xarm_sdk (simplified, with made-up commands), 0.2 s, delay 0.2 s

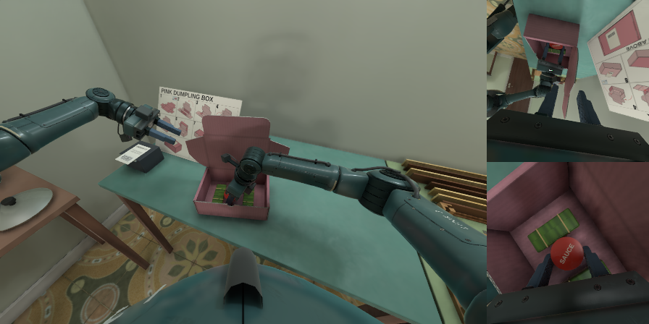R 473 35 21, 15 30 -94, 89 -46 0, 56. L 555 221 223, -7 -86 -50, 99 -11 6, 36. Base. Head 0 42. Camera 113 0 510, 74 0 -67, 0 -100 0
right.set_servo_cartesian([473.3, 34.9, 21.5, -179.9, -19.6, 62.5])
right.set_gripper_position(436)
left.set_servo_cartesian([554.8, 220.8, 223.0, 173.0, 59.8, 77.6])
left.set_gripper_position(280)
base.move(0.0, 0.0, 0.0)
head.move(-0.1, 42.1)

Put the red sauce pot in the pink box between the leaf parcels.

right.set_servo_cartesian([473.2, 35.0, 21.7, -179.9, -19.6, 62.5])
right.set_gripper_position(523)
left.set_servo_cartesian([554.8, 221.2, 223.0, 173.0, 59.7, 77.6])
base.move(0.1, 0.0, 0.0)
head.move(-0.2, 42.1)
